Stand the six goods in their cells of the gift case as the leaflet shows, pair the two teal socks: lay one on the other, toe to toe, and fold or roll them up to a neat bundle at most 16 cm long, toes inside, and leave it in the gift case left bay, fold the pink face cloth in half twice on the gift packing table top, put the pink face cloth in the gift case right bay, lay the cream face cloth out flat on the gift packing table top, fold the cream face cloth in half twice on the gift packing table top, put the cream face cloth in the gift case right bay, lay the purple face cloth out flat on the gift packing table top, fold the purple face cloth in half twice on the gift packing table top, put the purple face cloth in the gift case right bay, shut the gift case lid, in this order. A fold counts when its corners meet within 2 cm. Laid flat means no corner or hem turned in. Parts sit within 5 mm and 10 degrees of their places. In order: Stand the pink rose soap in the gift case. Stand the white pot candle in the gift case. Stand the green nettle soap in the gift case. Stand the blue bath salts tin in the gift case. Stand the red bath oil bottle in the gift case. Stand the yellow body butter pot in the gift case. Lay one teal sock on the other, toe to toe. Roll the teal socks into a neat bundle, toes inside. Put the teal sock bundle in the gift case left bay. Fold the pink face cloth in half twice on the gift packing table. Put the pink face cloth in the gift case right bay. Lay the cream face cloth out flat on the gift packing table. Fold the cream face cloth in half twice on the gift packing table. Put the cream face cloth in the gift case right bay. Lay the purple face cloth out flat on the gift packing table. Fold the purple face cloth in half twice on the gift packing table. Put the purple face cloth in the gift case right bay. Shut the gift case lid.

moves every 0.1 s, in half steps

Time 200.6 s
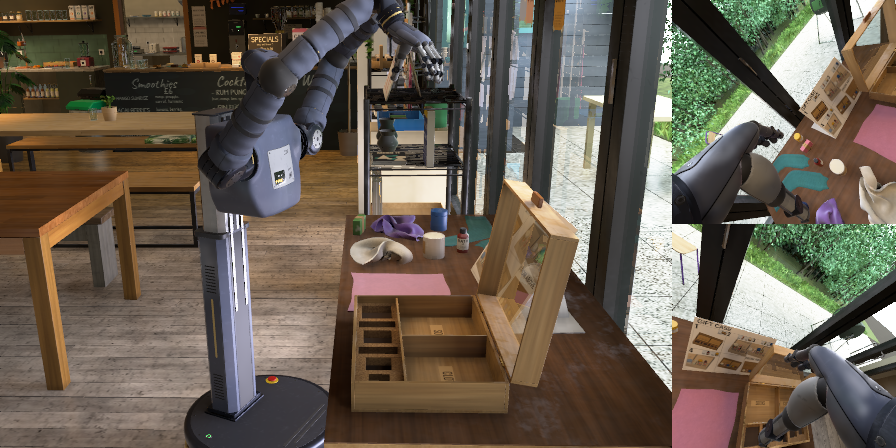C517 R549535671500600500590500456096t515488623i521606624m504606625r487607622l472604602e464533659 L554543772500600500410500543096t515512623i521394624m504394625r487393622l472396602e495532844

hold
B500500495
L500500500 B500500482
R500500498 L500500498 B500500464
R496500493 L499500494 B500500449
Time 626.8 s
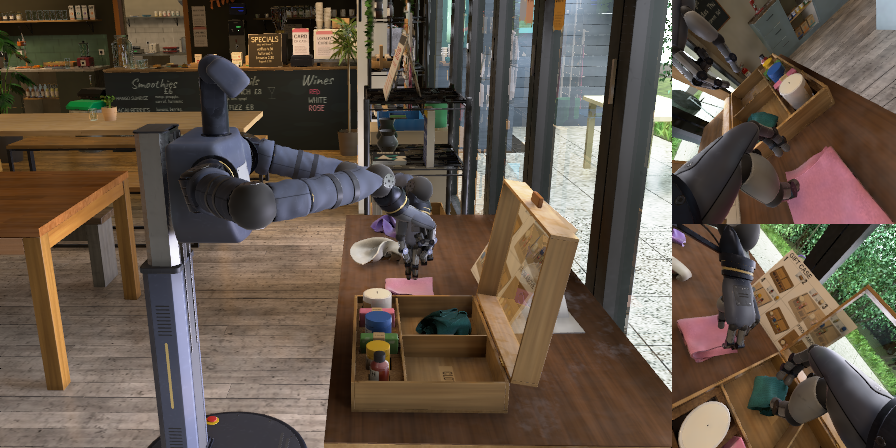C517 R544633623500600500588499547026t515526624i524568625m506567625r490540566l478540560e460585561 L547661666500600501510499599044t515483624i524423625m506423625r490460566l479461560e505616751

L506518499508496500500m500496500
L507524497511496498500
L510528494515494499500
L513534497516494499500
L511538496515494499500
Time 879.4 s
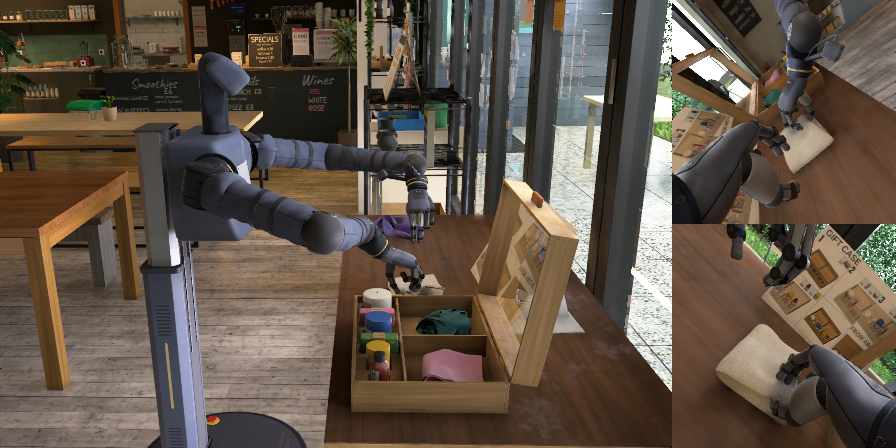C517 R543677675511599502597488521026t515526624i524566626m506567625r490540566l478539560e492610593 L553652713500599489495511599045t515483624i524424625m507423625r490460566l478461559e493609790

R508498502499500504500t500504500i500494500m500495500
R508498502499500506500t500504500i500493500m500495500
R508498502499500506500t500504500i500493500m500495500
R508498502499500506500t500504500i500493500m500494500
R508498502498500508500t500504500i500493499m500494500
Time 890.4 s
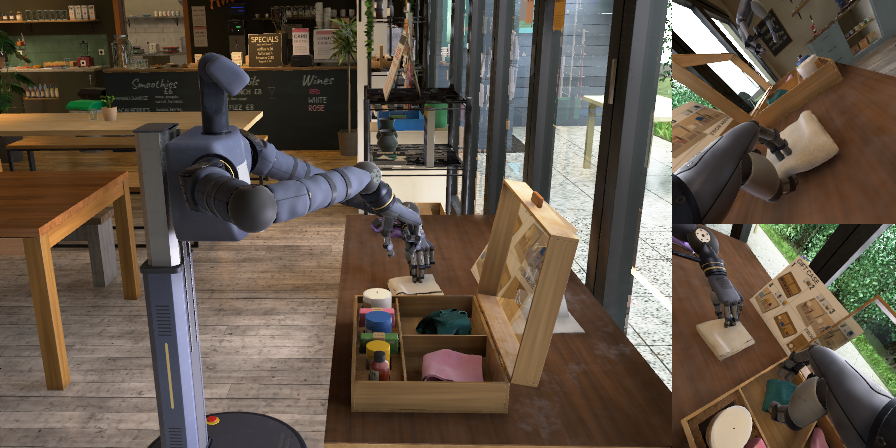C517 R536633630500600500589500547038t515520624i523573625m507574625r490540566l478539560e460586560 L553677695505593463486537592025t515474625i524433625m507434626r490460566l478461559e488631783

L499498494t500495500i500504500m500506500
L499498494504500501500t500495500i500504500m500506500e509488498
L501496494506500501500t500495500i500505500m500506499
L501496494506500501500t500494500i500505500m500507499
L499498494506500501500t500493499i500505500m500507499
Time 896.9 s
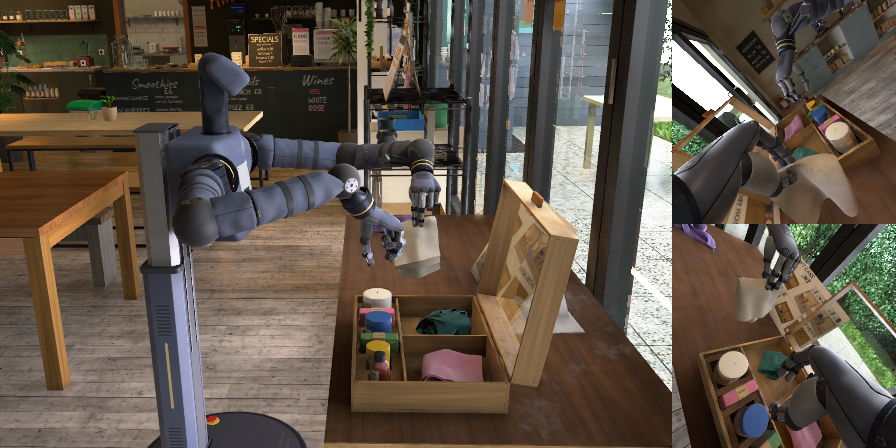C517 R523628603500600500584500555038t515520624i523573625m507574625r490540566l478539560e434590552 L550625662499595467504533594005t516468625i523448626m507448625r490457556l478458551e506603760

hold
hold
hold
B500500499
R498500500 L502500502 B500500498
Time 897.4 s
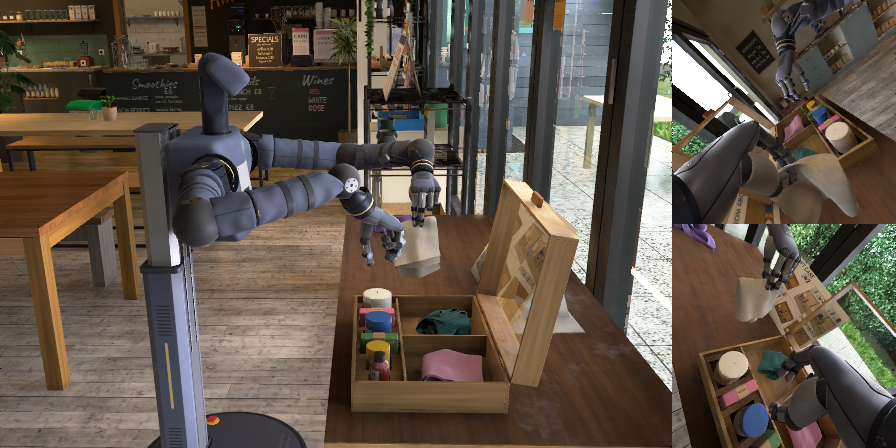C517 R523628603500600500584500555038t515520624i523573625m507574625r490540566l478539560e434590551 L550625661499595467504533594005t516468625i523448626m507448625r490457556l478458551e506603760

R497500497 B500500497
R497498497500502500500 L499498504 B500500496
R496498497 L499498506500498500500 B500500495
R496500497 L500500508 B500500494
R498500498 L502500509 B500500494
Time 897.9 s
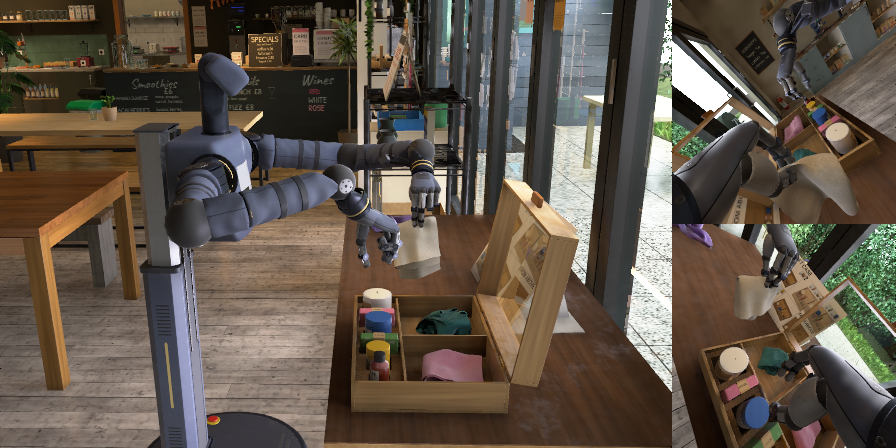C517 R521628600500600500585500552038t515520624i523573625m507574625r490540566l478539560e431590551 L550625660499595467504533594005t516468625i523448626m507448625r490457556l478458551e507603760

R498500498 L502500511500498500500 B500500493
R499500496 L502500513 B500500492
R496500497500502500500 L501500514500498500500 B500500491
R496498497 L503498517500496500500 B500500490
R496498497 L503500519500496500500e497494520 B500500489
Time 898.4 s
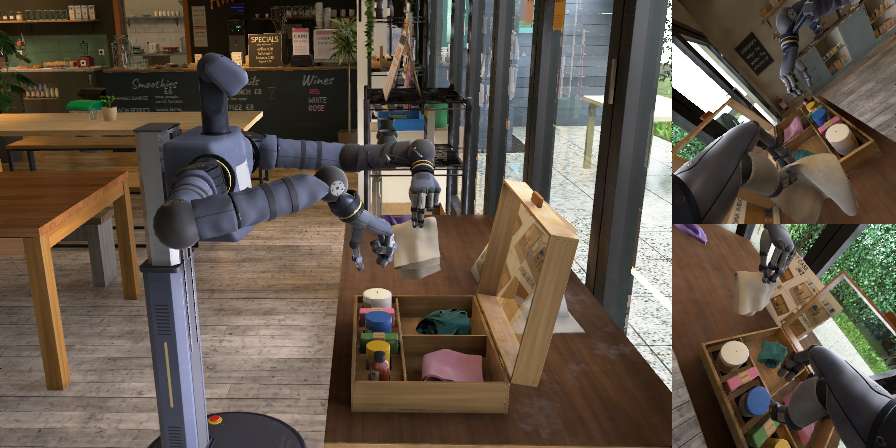C517 R517628596500600500587500549038t515520624i523573625m507574625r490540566l478539560e426590550 L550625659498595467505533594005t516468625i523448626m507448625r490457556l478458551e509603760

R497500495 L503500519500496500500 B500500489
L505498521500496500500 B500500488
R498500498 L505500523500496500500 B500500487
R496500497500502500500 L505500525500496500500 B500500486
R496498498 L503500525500496500500 B500500485
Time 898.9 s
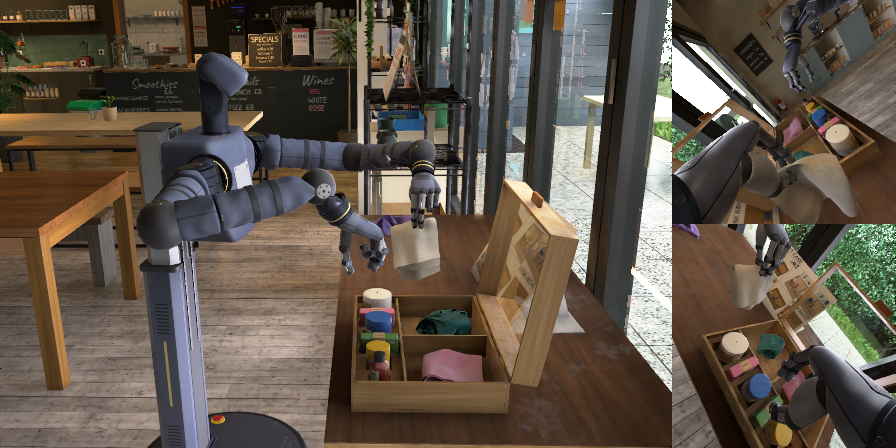C517 R512628589500600500590500544038t515520624i523573625m507574625r490540566l478539560e418591549 L550625658498595467506533594005t517468625i523448626m507448625r490457556l478458551e511603761

R496498498 L505500527500494500500 B500500485
L505500529500494500500 B500500484
R498500498 L507498533500494500500 B500500483
R498500498 L505498533500494500500 B500500482
R496500498 L506500532500494500500 B500500482
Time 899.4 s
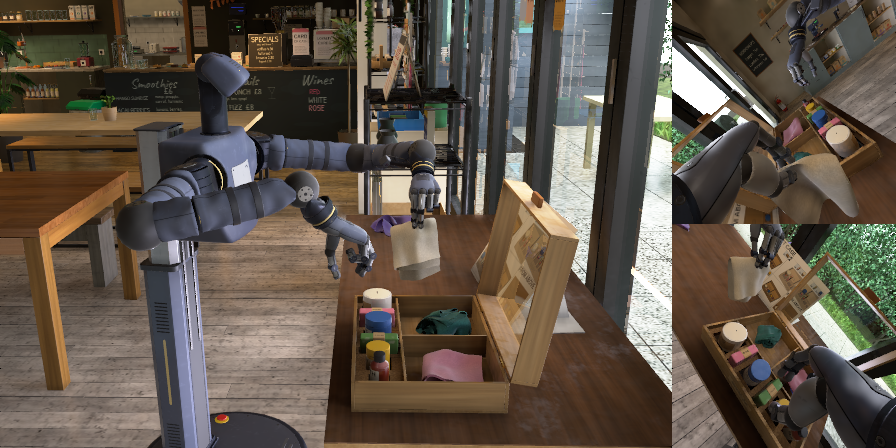C517 R504628582500600500593500538038t515520624i523573625m507574625r490540566l478539560e408591549 L549625657498594467506533594005t517468625i523448626m507448625r490457556l478458551e514604761

R496500500500502500500 L506500534500494502500 B500500482
R498500500 L507500536500492502500e491494536 B500500481
R498500498 L507500538500492500500 B500500480
L508498538500492500500 B500500479
R496498498 L508498538500492500500 B500500479
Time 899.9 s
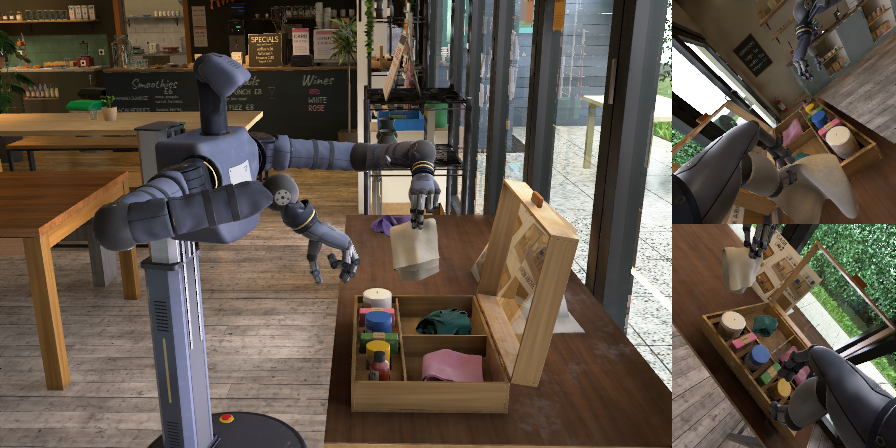C517 R495628575500600500595500530038t515520624i523573625m507574625r490540566l478539560e397591549 L549625657497594467506533594005t517468625i523448626m507448625r490457556l478458551e517603762

L509500540500492500500 B500500478
R498500498 L508500544500492500500 B500500478
L508500544500492500500 B500500478
R498500500 L507500544502492500500 B500500477
R498500500500502500500 L508500545502492500500 B500500476
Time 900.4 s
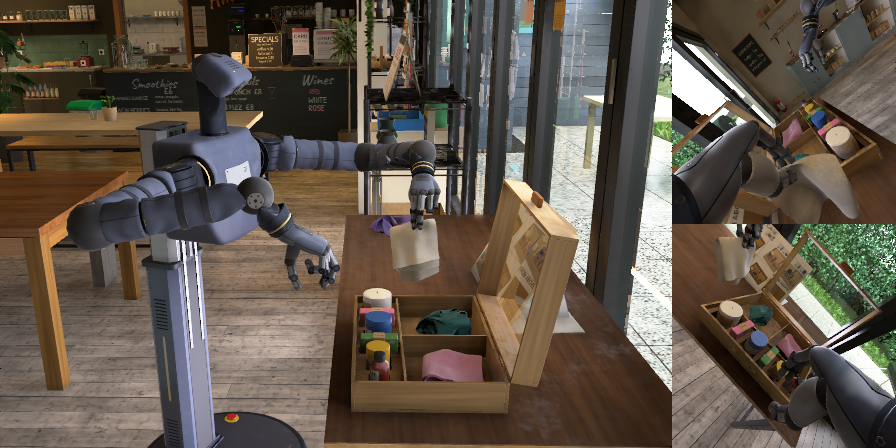C517 R485628567500600500598500522038t515520624i523573625m507574625r490540566l478539560e385591551 L549625656498595468507532594005t517468625i523448626m507448625r490457556l478458551e520603763

R498500498 L509498545500492500500e486492540 B500500476
L510498547500490500500 B500500477
L511500547500490500500 B500500476
R498500500 L510502547500492502500 B500500475
L508500547500492502500 B500500475
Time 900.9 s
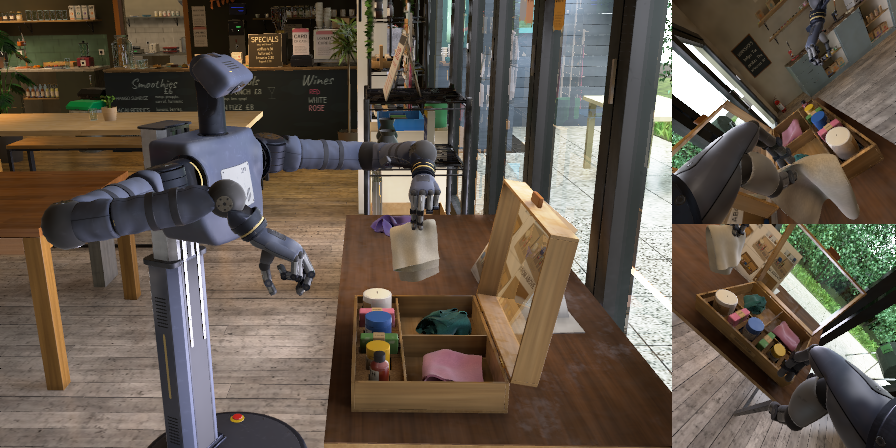C517 R473628560500600500599500512038t515520624i523573625m507574625r490540566l478539560e372591553 L549625656497595468508532594005t517468625i523448626m507448625r490457556l478458551e522603764

L510498549500490500500 B500500475
L511498551500490500500 B500500475
R498498500 L510500551500490500500 B500500475
L511500551500490500500 B500500475
L510500549500490500500e477490546 B500500475
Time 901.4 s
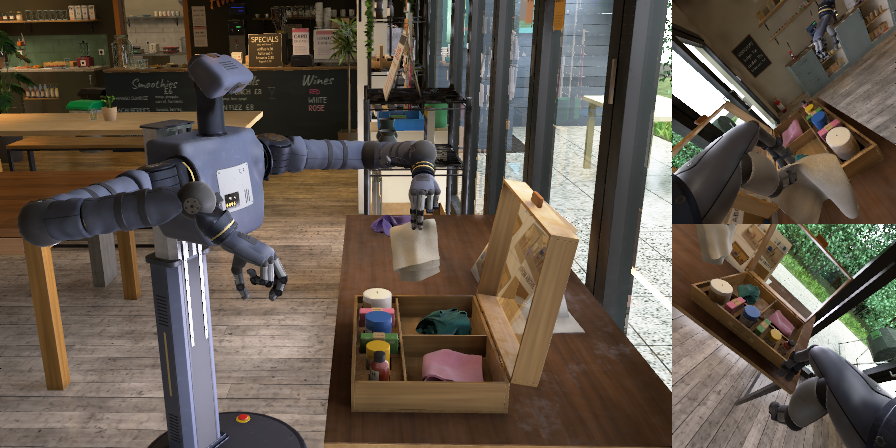C517 R460628554500600500600500502038t515520624i523573625m507574625r490540566l478539560e358591557 L549625656497594467507533594005t517468625i523448626m507448625r490457556l478458551e524602765

L509500550500490500500e478488544 B500500475
L510500549500490500500 B500500475
L510500549500490500500 B500500475
R500500500 L510500550501490502500 B500500475
L509500550501492502500 B500500475
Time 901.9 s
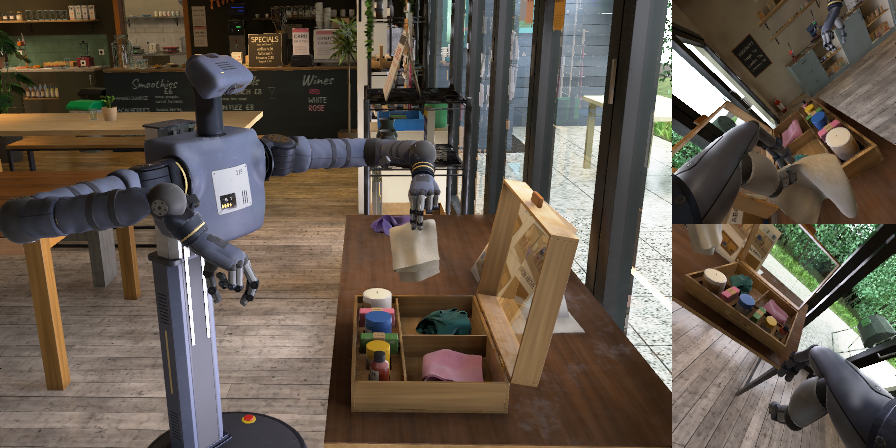C517 R447628550500600500600500493038t515520624i523573625m507574625r490540566l478539560e346591562 L549625655497594467507533594005t517468625i523448626m507448625r490457556l478458551e525600766

L510498550500492500500 B500500475
L510500550500490500500 B500500475
L511500550500490500500 B500500475
L511498550500490500500 B500500476
R503500501 L509500549502490499500 B500500476
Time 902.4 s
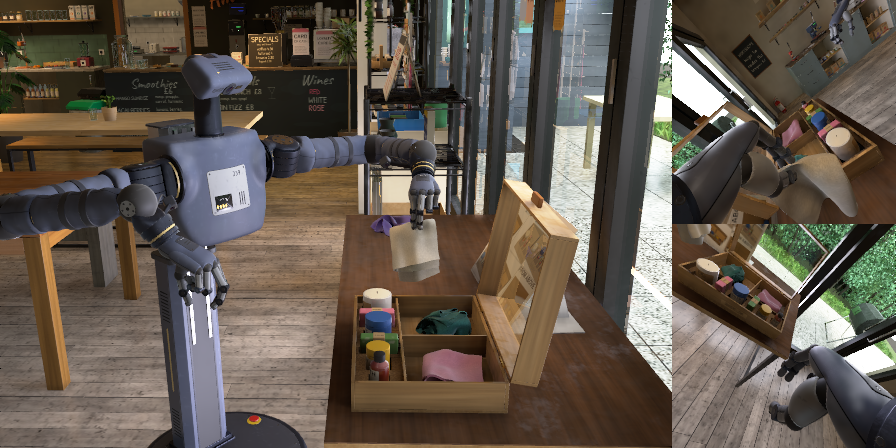C517 R433628547500600500599500483038t515520624i523573625m507574625r490540566l478539560e334591569 L549625656497594467507533594005t517468625i523448626m507448625r490457556l478458551e525597766

L510500549502490499500 B500500476
L510500547500492500500 B500500476
L511500547500492500500 B500500477
R503498501 L510500548500490500500 B500500478
L509500546500490500500 B500500478
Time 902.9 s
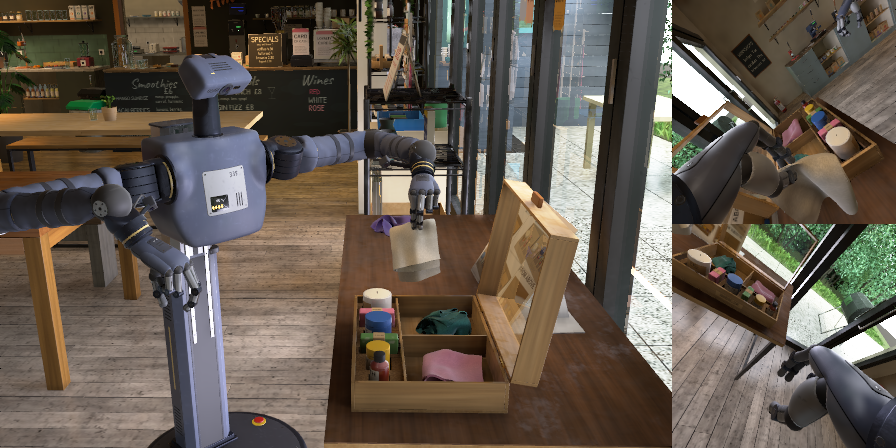C517 R421628545500600500597500475038t515520624i523573625m507574625r490540566l478539560e324591575 L549625656498595467507533594005t517468625i523448626m507448625r490457556l478458551e524593767

R503500501 L510500546501492502500 B500500479
L508500545501492502500 B500500479
R503500501 L508500543500492500500 B500500480
L507500541500492500500 B500500480
R501500502500498500500 L510498540500492500500 B500500480
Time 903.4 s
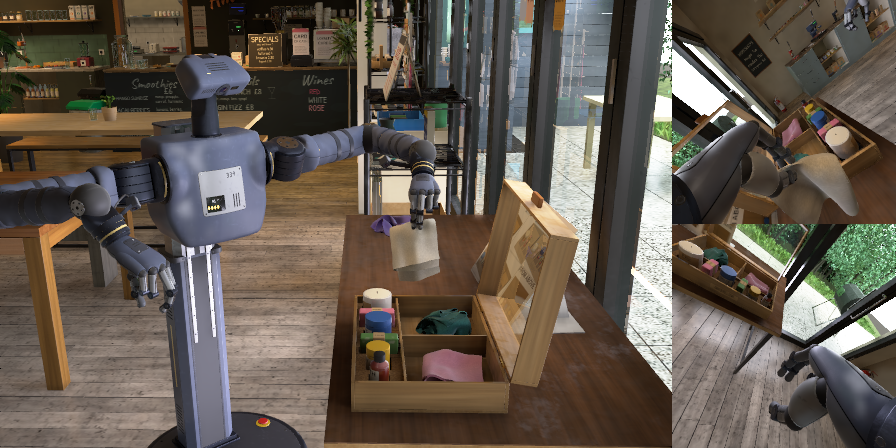C517 R412628544500600500595500468038t515520624i523573625m507574625r490540566l478539560e316591581 L549625656497595468507532594005t517468625i523448626m507448625r490457556l478458551e522589767

L509498538500492500500 B500500481
R502500499 L508500539500492500500 B500500482
R504500499 L506500539500492500500 B500500483
L506500536500492500500 B500500483
R503500500 L508500535500494500500 B500500484
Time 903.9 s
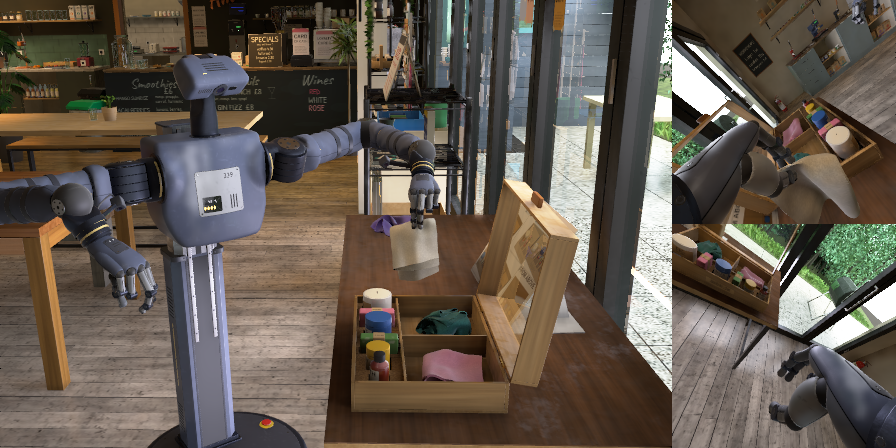C517 R402628544500600500593500462038t515520624i523573625m507574625r490540566l478539560e309591587 L549625657498594467506533594005t517468625i523448626m507448625r490457556l478458551e520585766

R503500500 L508500533500494500500 B500500485
R503500500500498500500 L507500532500494500500 B500500485
R503500500 L506500533501494501500e478500520 B500500486
R503498500 L506498530501494501500 B500500487
R506500500 L505500528500494500500 B500500488
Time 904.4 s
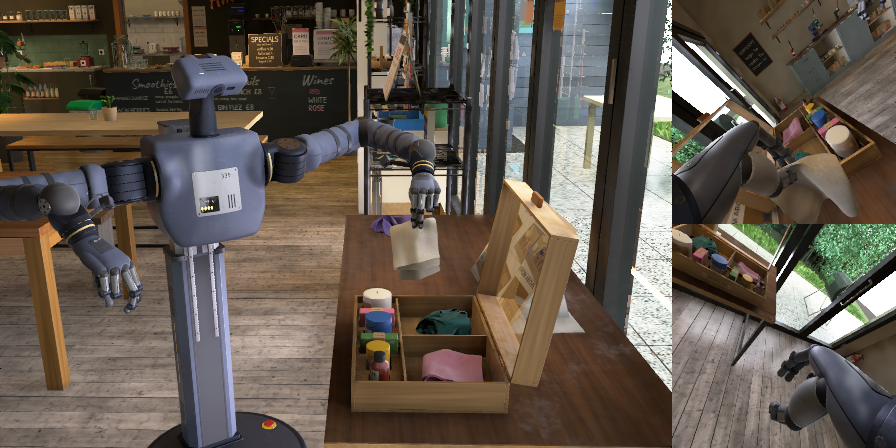C517 R394628545500600500591500458038t515520624i523573625m507574625r490540566l478539560e304591592 L550625658498595468506533594005t517468625i523448626m507448625r490457556l478458551e518584766

L505500526500494500500 B500500488
R503500500 L504500524500496500500 B500500489
R503500500 L504500524500496500500 B500500490
R504500499500498500500 L504500521500496500500 B500500492
R506500500 L505500521500496500500 B500500493
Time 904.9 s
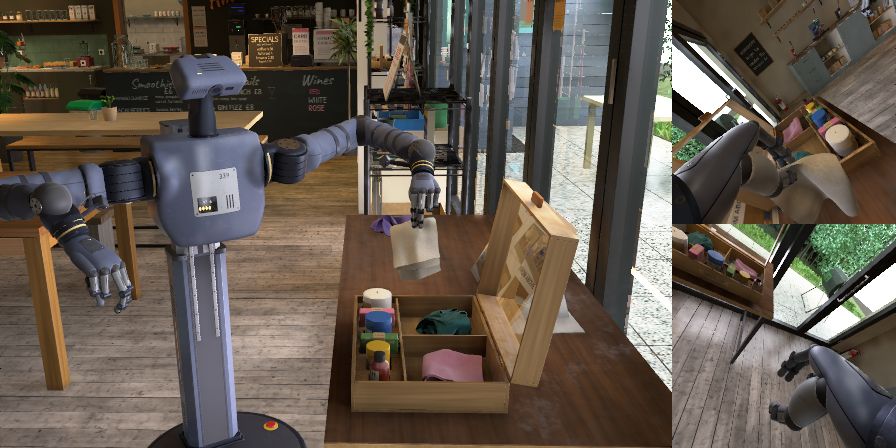C517 R390628545500600500589500455038t515520624i523573625m507574625r490540566l478539560e301591595 L550625659498594467505533594005t517468625i523448626m507448625r490457556l478458551e516583766

L505500518500496500500 B500500493
R503500500 L505498515 B500500493
L502498513500498500500 B500500494
R504500498 L502500513 B500500496
R506500500500498500500 L502500513500498500500 B500500497
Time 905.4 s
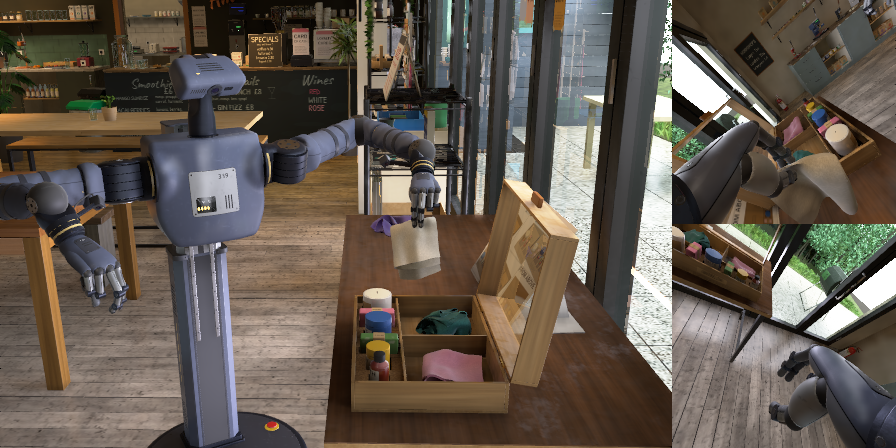C517 R388628545500600500589500454038t515520624i523573625m507574625r490540566l478539560e300590597 L550625660498594467505533594005t517468625i523448626m507448625r490457556l478458551e514583765

R506498500 L502500510 B500500498
L500500506500498500500 B500500498
R503500500 L500500506
R503500500 L500500506
R506500500500498500500 L500500506500498500500
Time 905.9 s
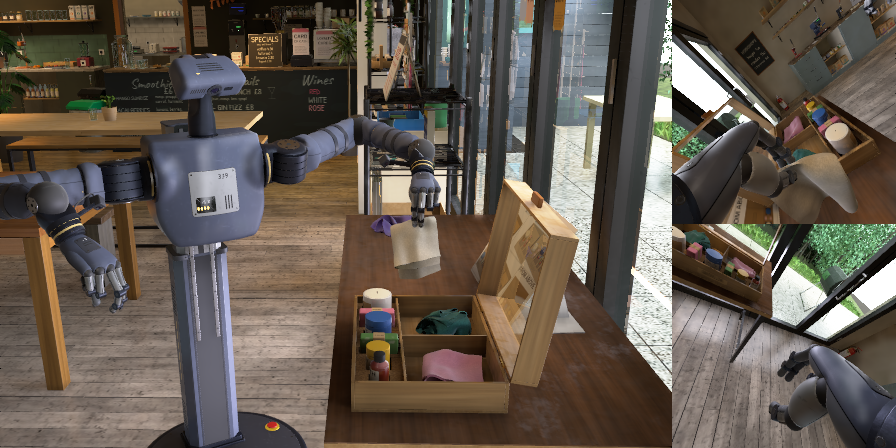C517 R388628545500600500589500454038t515520624i523573625m507574625r490540566l478539560e300590597 L550625661498594467504533594005t517468625i523448626m507448625r490457556l478458551e513582766

hold
L500500500
hold
hold
hold
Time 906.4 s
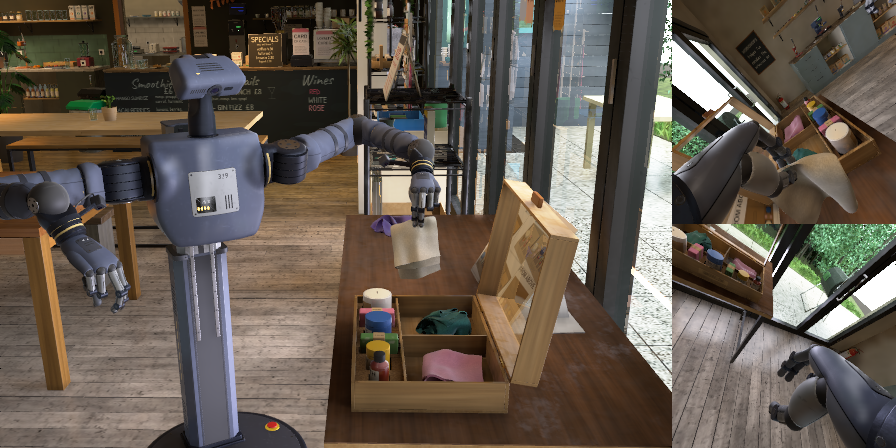C517 R389628545500600500589500455038t515520624i523573625m507574625r490540566l478539560e300590596 L550625661499594467504533594005t516468625i523448626m507448625r490457556l478458551e513582766

hold
hold
hold
hold
hold
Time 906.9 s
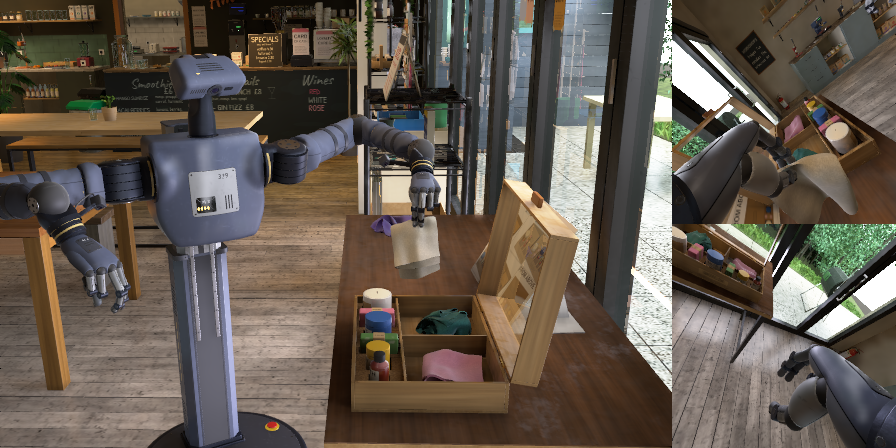C517 R389628545500600500589500455038t515520624i523573625m507574625r490540566l478539560e300590596 L550625661499594467504533594005t516468625i523448626m507448625r490457556l478458551e513582766

hold
hold
hold
hold
hold
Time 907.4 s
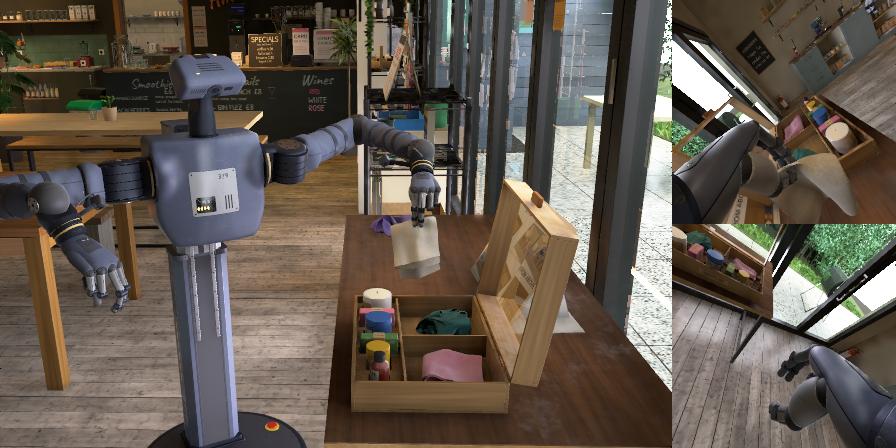C517 R389628545500600500589500455038t515520624i523573625m507574625r490540566l478539560e300590596 L550625661499594467504533594005t516468625i523448626m507448625r490457556l478458551e513582766

hold
hold
hold
hold
hold
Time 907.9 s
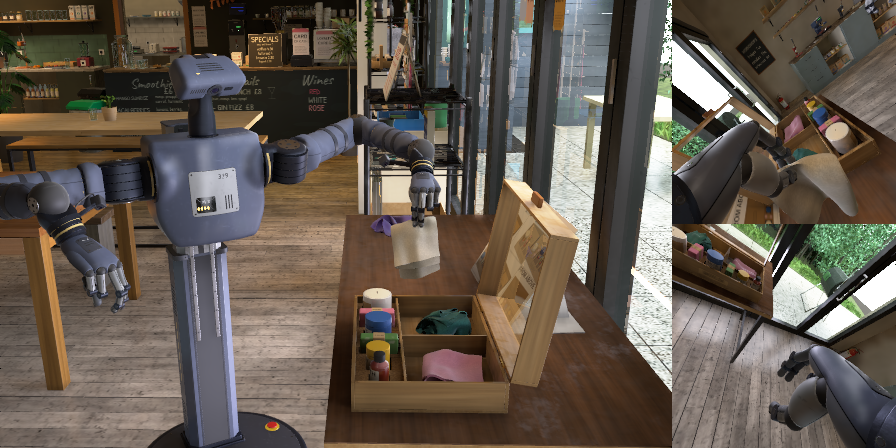C517 R389628545500600500589500455038t515520624i523573625m507574625r490540566l478539560e300590596 L550625661499594467504533594005t516468625i523448626m507448625r490457556l478458551e513582766

hold
hold
hold
hold
L501500490
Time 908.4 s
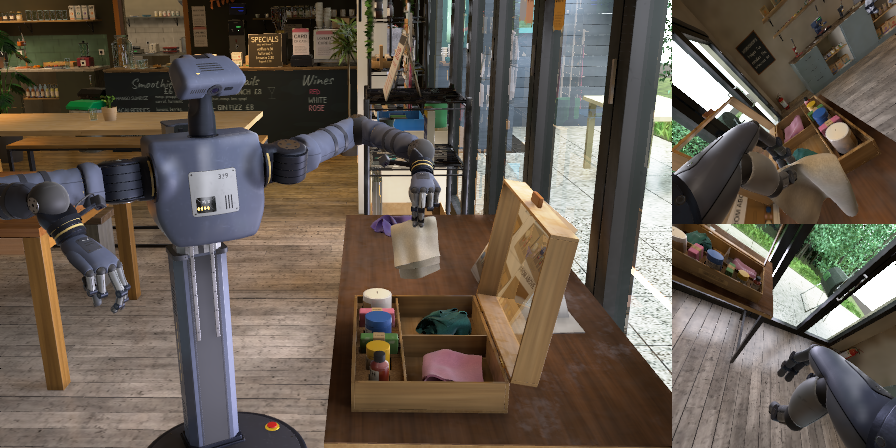C517 R389628545500600500589500455038t515520624i523573625m507574625r490540566l478539560e300590596 L550625661499594467504533594005t516468625i523448626m507448625r490457556l478458551e513582766

L502500477
L504498460
L504498447
L506498433
L506498425
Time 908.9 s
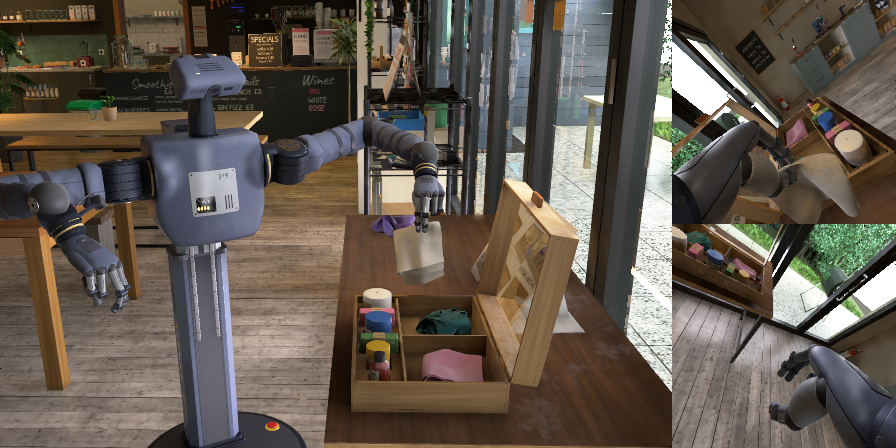C517 R389628545500600500589500455038t515520624i523573625m507574625r490540566l478539560e300590596 L551625647498595467504533594005t516468625i523448626m507448625r490457556l478458551e522582759

L504498420
L507498420
L507496420
L506496422
L506498422
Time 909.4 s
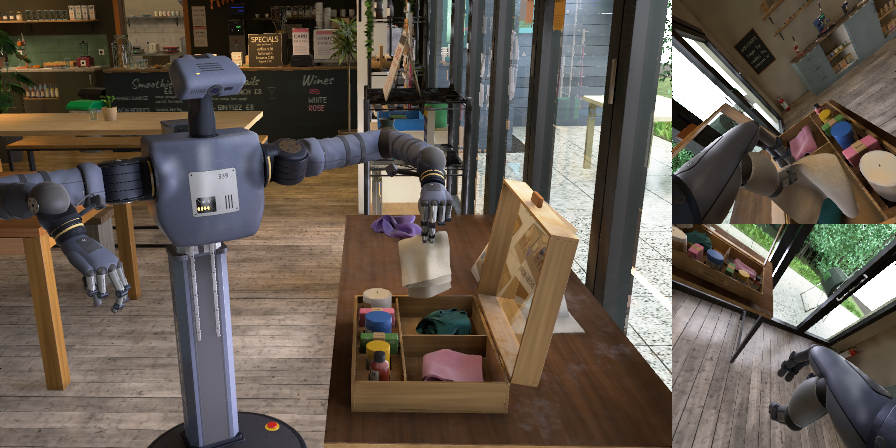C517 R389628545500600500589500455038t515520624i523573625m507574625r490540566l478539560e300590596 L553624625498595467504533594005t516468625i523448626m507448625r490457556l478458551e535588742

L506498422
L506498422
L506498422
L504498420
L504502420
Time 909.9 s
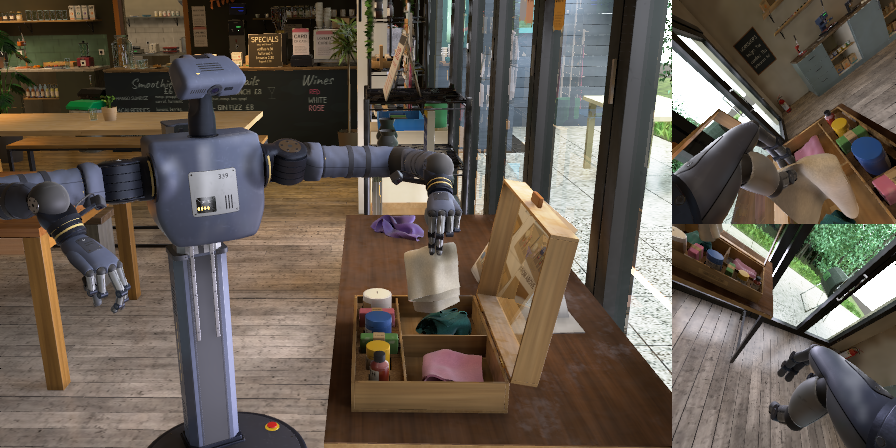C517 R389628545500600500589500455038t515520624i523573625m507574625r490540566l478539560e300590596 L554624604498595468504533594005t517468625i523448626m507448625r490457556l478458551e544598721

L503504422
L503504422
L503506422e506512422
L504506420
L504504420
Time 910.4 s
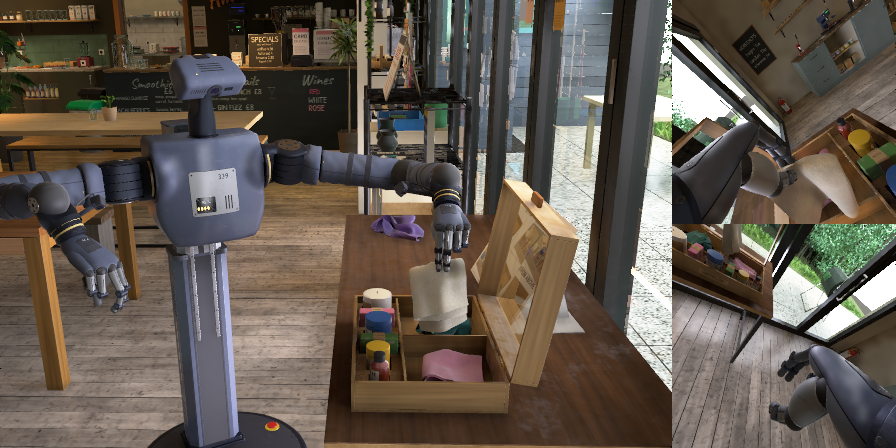C517 R389628545500600500589500454038t515520624i523573625m507574625r490540566l478539560e300590596 L556626582498595468504532595005t517468625i523448626m507448625r490457556l478458551e546604699

L503506422
L503506422
L503506422
L503504422
L504504423
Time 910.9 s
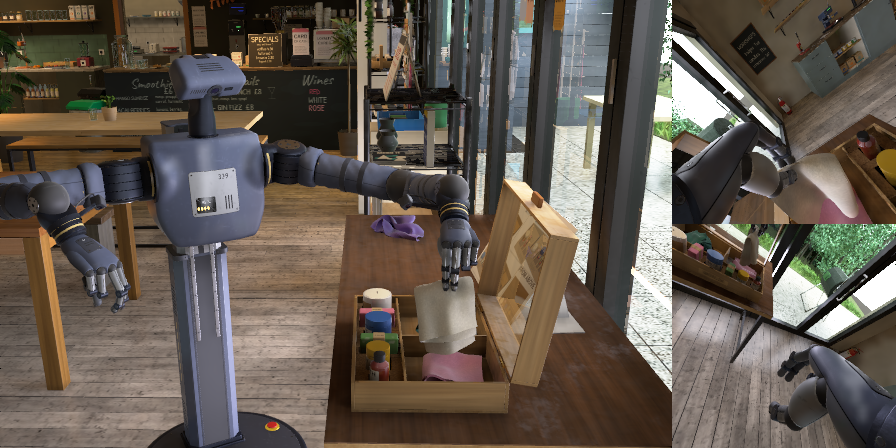C517 R389628545500600500589500455038t515520624i523573625m507574625r490540566l478539560e300590596 L556627563498595468504532595005t517468625i523448626m507448625r490457556l478458551e542606676

L504504433
L501504448
L502500464
L503498479
L501500490
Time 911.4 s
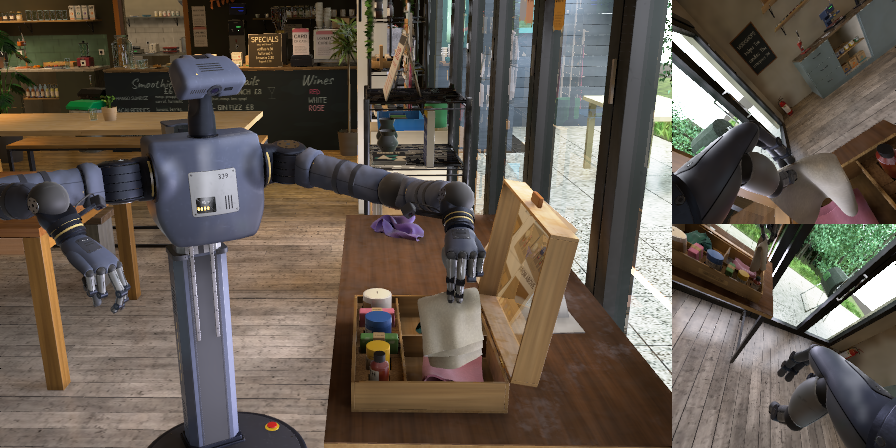C517 R389628545500600500589500455038t515520624i523573625m507574625r490540566l478539560e300590596 L557628549498595468504533594005t517468625i523448626m507448625r490457556l478458551e536605662

hold
hold
L501500501
hold
hold
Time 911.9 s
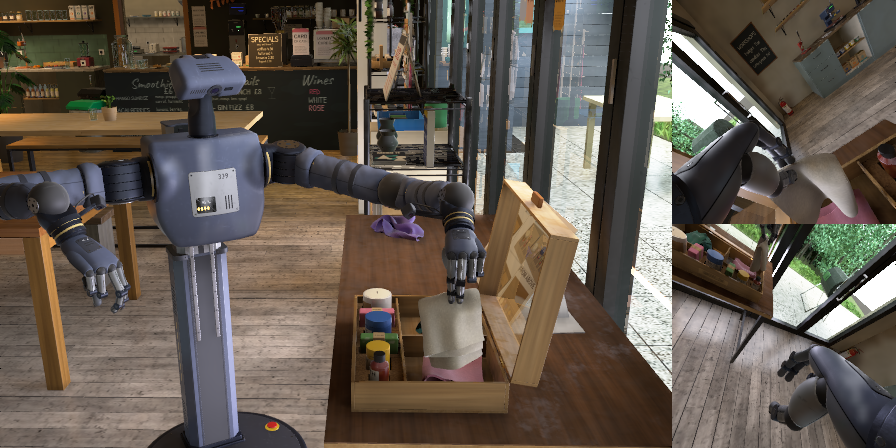C517 R389628545500600500589500455038t515520624i523573625m507574625r490540566l478539560e300590596 L557628549499594467504533594005t517468625i523448626m507448625r490457556l478458551e536605662

hold
hold
hold
hold
hold
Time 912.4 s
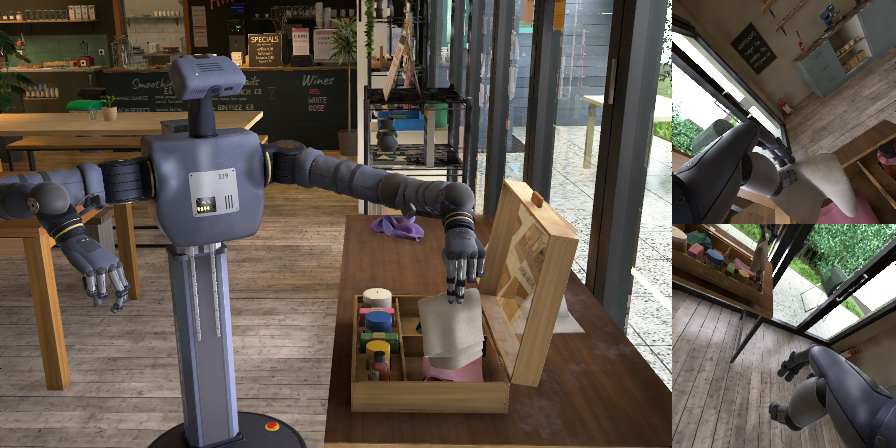C517 R389628545500600500589500455038t515520624i523573625m507574625r490540566l478539560e300590596 L557628549499594467504533594005t517468625i523448626m507448625r490457556l478458551e536605662

hold
hold
L500500497
L501502496500500503500
L501504493500502506500
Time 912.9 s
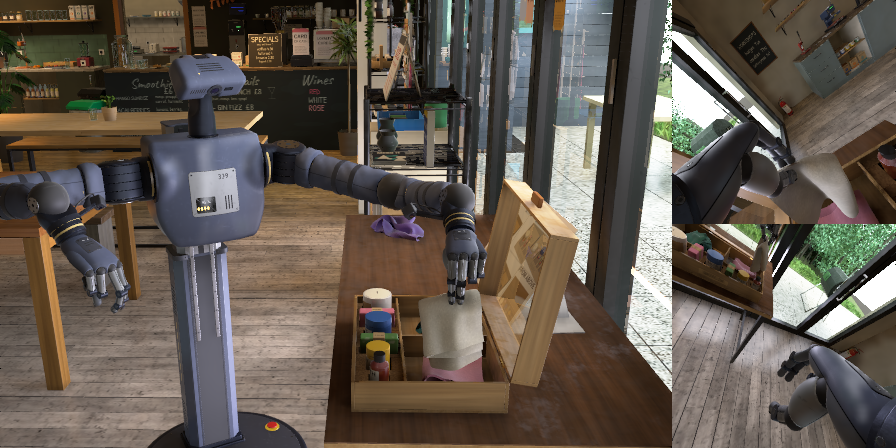C517 R389628545500600500589500455038t515520624i523573625m507574625r490540566l478539560e300590596 L557629549497594467503533594005t517468625i523448626m507448625r490457556l478458551e535605661

L501506490500502508500
L501508487500504508500
L501510487499504510500
L502512486501504511500
L501516484502502510500
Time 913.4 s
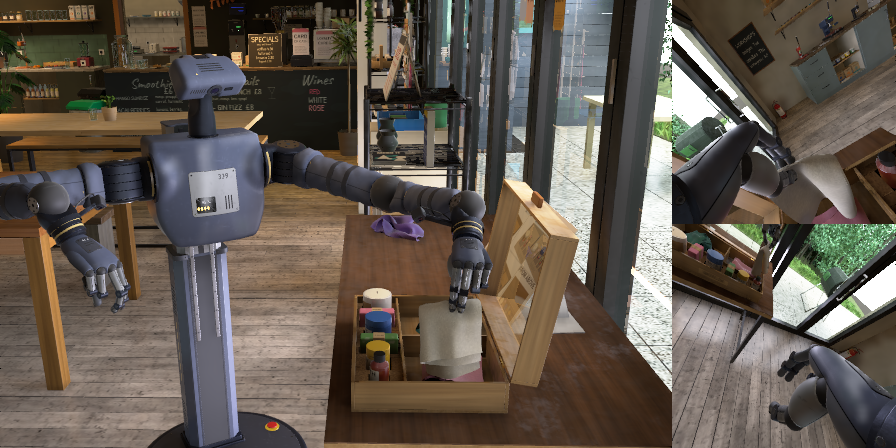C517 R389628545500600500589500455038t515520624i523573625m507574625r490540566l478539560e300590596 L557631545487594468504533594005t517468625i523448626m507448625r490457556l478458551e531604653

L499522486500502508500
L498528490
L500530497
L502530507500500500500
L502524515
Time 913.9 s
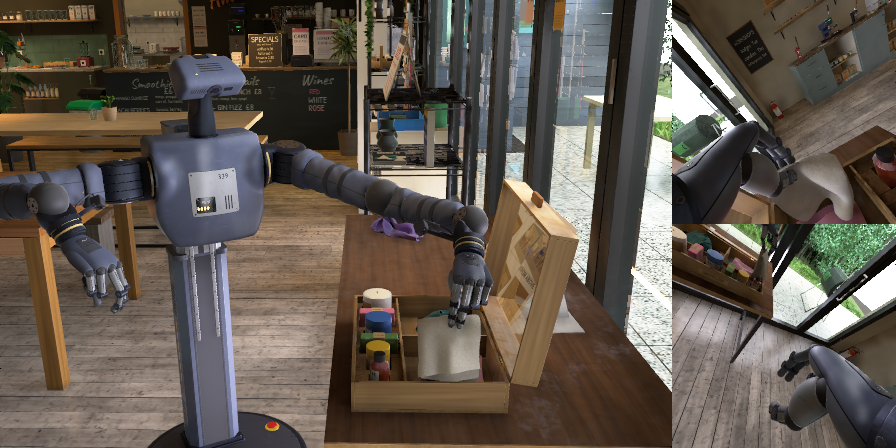C517 R389628545500600500589500455038t515520624i523573625m507574625r490540566l478539560e300590596 L557639544484594468503533595005t517468625i523448626m507448625r490457556l478458551e527606649

L503520521500500497500
L501516523e522516539
L500512518500498497500
L499506513
L499504510
